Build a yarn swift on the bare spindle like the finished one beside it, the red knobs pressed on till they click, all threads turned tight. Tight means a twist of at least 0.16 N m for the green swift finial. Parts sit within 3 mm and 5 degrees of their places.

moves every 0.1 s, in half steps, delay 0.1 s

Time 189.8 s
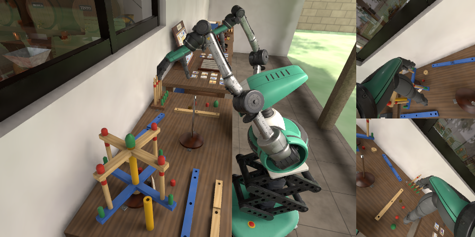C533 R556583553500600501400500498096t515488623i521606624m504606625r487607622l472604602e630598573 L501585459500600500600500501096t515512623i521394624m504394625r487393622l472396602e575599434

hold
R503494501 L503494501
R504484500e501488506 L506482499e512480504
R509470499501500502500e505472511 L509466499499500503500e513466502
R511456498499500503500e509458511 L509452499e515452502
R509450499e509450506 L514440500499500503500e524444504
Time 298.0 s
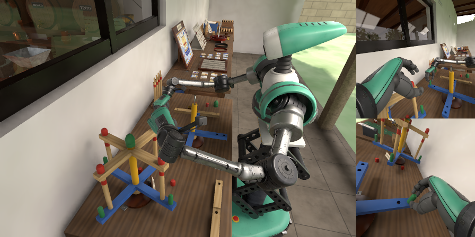C533 R485660496504595470434480428028t515526624i524570625m507569625r490542558l478541552e575635558 L499605406517565574556555438046t515483624i524423626m506422625r490460566l478461559e579618360

R497468575495530492500r500499503l501498506
R499490597493540488500r500498504
R501504603492544486500t500499500l501500504
R502512605490548487500l500500502
R501512603488550489500r500500502
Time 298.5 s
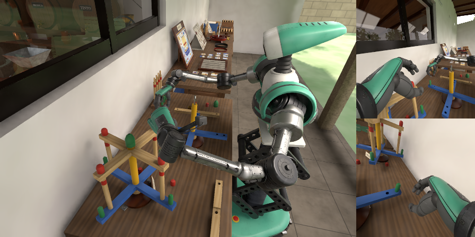C533 R485657519501593462411483457033t515523624i524571625m507571625r490539564l479539559e584637571 L499605406517565574556555438046t515483624i524423626m506422625r490460566l478461559e579618360

R501512603486550490500l500500501
R502512605486548490500r500501501e547504546
R503512607485548491500r500501501
R503512607484550493500
R503512604482550494500
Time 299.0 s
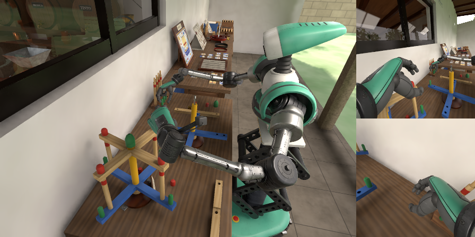C533 R485660546489587452401489502033t515523624i524571625m507571625r490540566l479539560e596639582 L499605406517565574556555438046t515483624i524423626m506422625r490460566l478461559e579618360

R503514604483550496500
R503514604485552498500
R505512606483552499500
R505512606482552502500
R503514604483552503500
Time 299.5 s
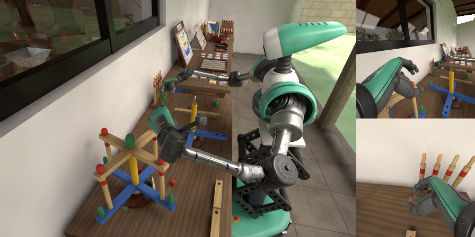C533 R485663573467579448412494547033t515523624i524571625m507571625r490540566l479539560e607641587 L499605406517565574556555438046t515483624i524423626m506422625r490460566l478461559e579618360

R506514600484552505500
R505514596484550505500e522504505
R504510578489540505500
R503506557493530504500
R502506529497516502500
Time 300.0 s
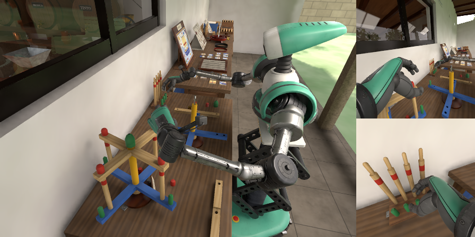C533 R485665595445571456437499577033t515523624i524571625m507571625r490540566l479539560e612643588 L499605406517565574556555438046t515483624i524423626m506422625r490460566l478461559e579618360

R500502512498506501500
hold
hold
R497524495
R495546492499500498500t500502500i500497500m500497500
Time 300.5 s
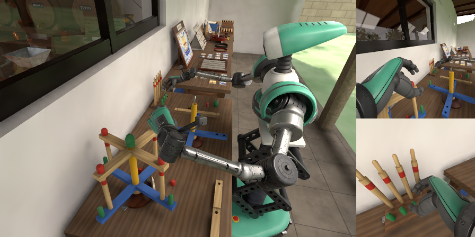C533 R485667597443570457439499579033t515523624i524571625m507571625r490540566l479539560e612643588 L499605406517565574556555438046t515483624i524423626m506422625r490460566l478461559e579618360

R496558490i500499500m500499500
R498548497t501508499i500496499m500496499r500500498l500500498
R499530498t500502500i500498500m500498500r499500500l501500500
R500510500t500505499i500496499m500497499r500500499l500500499
Rt499499501i500500501m500500501r500500501l500500501
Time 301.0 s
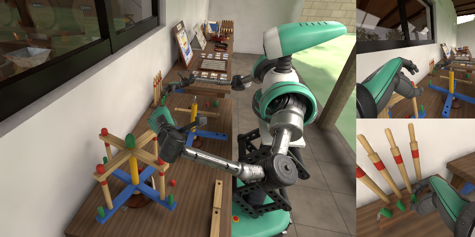C533 R484677596444570456439500579024t515528624i524567625m506567625r490540565l479539559e611646585 L499605406517565574556555438046t515483624i524423626m506422625r490460566l478461559e579618360

Rt500503500i500499500m500499500l500500499
Rt500499501m500499501l500500501
Rt500504500i500495500m500495500
hold
Rt500504500i500496500m500495500
Rt500503500i500495500m500495500
Rt500503500
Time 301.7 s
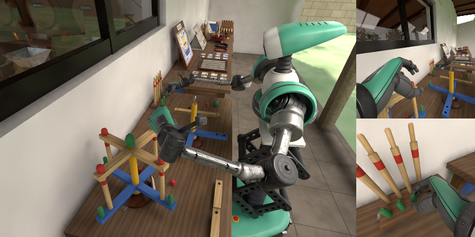C533 R484677596444570457439500579015t515532624i524562625m507562625r490540566l478539560e611646585 L499605406517565574556555438046t515483624i524423626m506422625r490460566l478461559e579618360

Rt500503499i500498499m500498499
Rt501512496i499497498m499496497r500500498l501500498
Rt502519493i499494497m499493496r500500497
R500496500t502519493i498492497m499491496l501501497
R500484500t501517494r500500497l501500497
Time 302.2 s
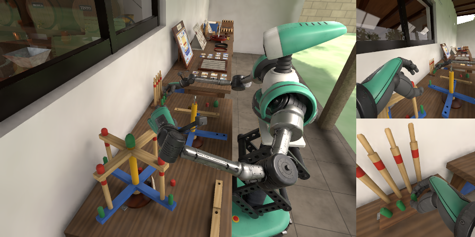C533 R484677596444571457439500579011t516534623i524560625m506561625r490540564l479539558e611646585 L499605406517565574556555438046t515483624i524423626m506422625r490460566l478461559e579618360

R500470500i498491497r500500497
R500464500i499491497l500500498
R500464500r500500497l500500498
R500476500
Rr500501497l500501498
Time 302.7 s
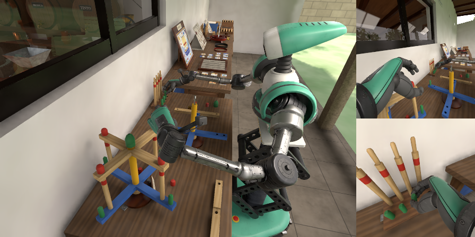C533 R484669596444570457439500579010t515534623i524560625m506560625r490540560l479539554e611645586 L499605406517565574556555438046t515483624i524423626m506422625r490460566l478461559e579618360

hold
hold
R506474501503494498500r500501498l500501498
R512446500506486494500
R518414496507476493500
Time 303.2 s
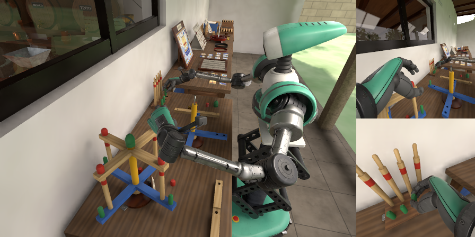C533 R485664596447572456435500576010t515534623i524560625m506560625r490541557l478541552e611642588 L499605406517565574556555438046t515483624i524423626m506422625r490460566l478461559e579618360

R525404484508468490500r499501499l500501499
R538408467509460492500
R549426446510454494500
R558456426505452497500e531478523
R559482414502454499500
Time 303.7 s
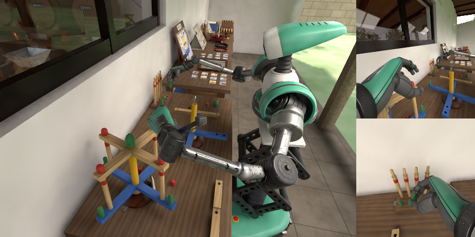C533 R499645582471579446411499546010t515534623i524560625m506560625r490542556l478542551e615633595 L499605406517565574556555438046t515483624i524423626m506422625r490460566l478461559e579618360

R561502408499454498500
R559508406497456499500
R559512406498456501500
R559512406498456501500
R559514406497456499500
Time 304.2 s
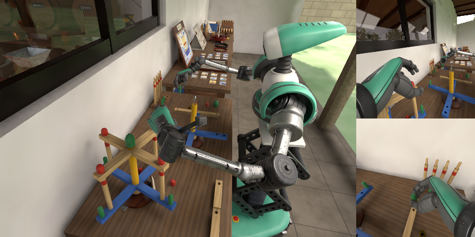C533 R515647558493579439400498509010t515534623i524560625m506560625r490542556l478542551e623634597 L499605406517565574556555438046t515483624i524423626m506422625r490460566l478461559e579618360

R560514404497456499500
R560514404497458499500
R558512405497458499500
R558512405497456499500
R558512405497456499500
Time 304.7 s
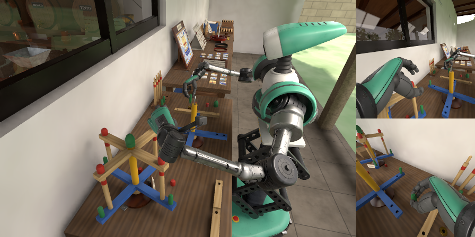C533 R530651536514579440403498475010t515534623i524560625m506560625r490542556l478542551e624638595 L499605406517565574556555438046t515483624i524423626m506422625r490460566l478461559e579618360

R560512404497458499500
R560512404497458499500
R560512404497458499500
R558512405497458499500
R558512405497458499500
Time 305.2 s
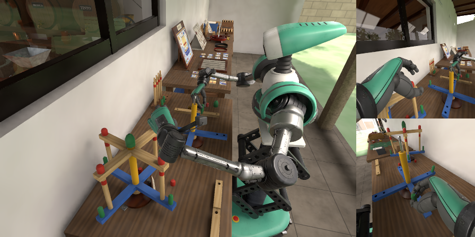C533 R548654509538577450422498437010t515534623i524560625m506560625r490542556l478542551e618645589 L499605406517565574556555438046t515483624i524423626m506422625r490460566l478461559e579618360

R557512403499458498500
R557510403499458498500
R560510404499458498500
R558510405497460499500
R554510410497462499500
